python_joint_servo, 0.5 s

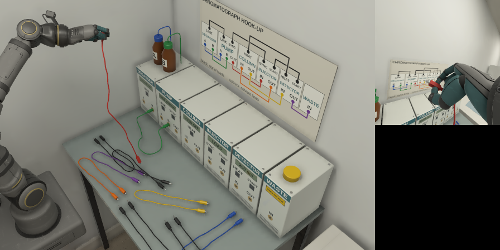R joints -14 -17 15 85 125 -62 -85, 451 93 548, 76 11 -64, 50 -74 45, 2, tips 15 28 90, 16 47 92, 5 38 52. Torso joints 536. Base. Camera 21 -898 1163, 44 59 -68, 79 -61 -1
arm.servo_j([-0.246, -0.295, 0.267, 1.478, 2.181, -1.084, -1.477])
arm.gripper.move(0.002)
arm.move_thumb(0.015, 0.028, 0.090)
arm.move_index(0.016, 0.047, 0.092)
arm.move_middle(0.005, 0.038, 0.052)
torso.move(0.536)
base.move(0.000, 0.000, 0.000)

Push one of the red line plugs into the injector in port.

arm.servo_j([-0.268, -0.249, 0.235, 1.330, 2.253, -1.110, -1.575])
arm.gripper.move(0.000)
arm.move_thumb(0.016, 0.035, 0.088)
arm.move_index(0.017, 0.040, 0.088)
arm.move_middle(0.005, 0.038, 0.053)
